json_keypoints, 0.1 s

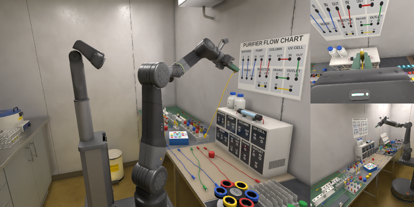R 616 173 613, 85 -2 -53, -2 -100 0, 11. Base. Camera -92 -683 683, 26 94 -23, 96 -28 -4
{"arm": {"points": [514.5, 175.1, 676.1, 616.7, 188.8, 612.8, 616.1, 157.4, 612.8]}, "base": [0.0, 0.0, 0.000]}

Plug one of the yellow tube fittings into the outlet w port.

{"arm": {"points": [514.4, 174.9, 674.9, 616.5, 183.0, 611.6, 616.1, 163.0, 611.6]}}
